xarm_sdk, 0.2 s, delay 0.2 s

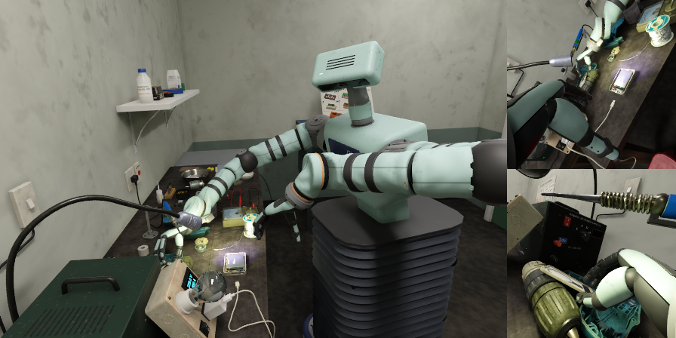R 700 29 792, 14 70 -70, 84 30 46, 18, tips 13 24 105, 18 55 106, 3 55 105. L 429 201 918, 0 -1 -100, -82 57 0, 81, tips 13 8 104, 18 -86 105, 3 -86 106. Base. Camera 628 804 1303, -22 -92 -32, -97 25 -5
right.set_servo_cartesian([699.6, 29.5, 791.6, 147.0, -33.1, 128.9])
right.set_gripper_position(186)
right.move_thumb(12.5, 24.3, 104.8)
right.move_index(17.6, 54.6, 105.7)
right.move_middle(3.4, 54.5, 105.1)
left.set_servo_cartesian([429.5, 200.9, 918.0, -179.9, -0.3, -124.7])
left.set_gripper_position(850)
left.move_thumb(12.5, 7.6, 104.1)
left.move_index(17.6, -85.9, 105.1)
left.move_middle(3.2, -85.5, 105.6)
base.move(0.0, 0.0, 0.0)

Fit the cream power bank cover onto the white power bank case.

right.set_servo_cartesian([701.5, 33.8, 788.5, 145.0, -30.5, 129.8])
right.set_gripper_position(190)
right.move_thumb(13.0, 25.3, 104.4)
right.move_index(17.5, 55.0, 105.6)
right.move_middle(3.4, 54.0, 105.1)
left.set_servo_cartesian([429.6, 200.9, 918.0, -179.9, -0.3, -124.7])
left.move_thumb(12.7, 7.2, 104.5)
left.move_index(17.6, -85.8, 105.1)
left.move_middle(3.3, -85.7, 105.5)
base.move(0.0, 0.2, 0.0)
